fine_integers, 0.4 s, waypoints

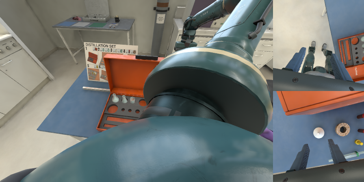R 148 -670 222, -11 18 -98, 88 47 -1, 46. L 360 104 433, 9 1 -100, 0 -100 -1, 60. Base. Head -55 50. Camera 74 -63 571, 37 -53 -77, -82 -57 0
14754,-66969,22152,-15247,-25244,-1442,4603,36033,10384,43346,-31306,55,-1394,6033,0,0,0,-9586,8720

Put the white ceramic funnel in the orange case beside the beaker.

13862,-66923,11232,-15063,-25283,-1412,4174,36035,10362,43349,-31304,55,-1394,6033,4,7,1,-9582,8718
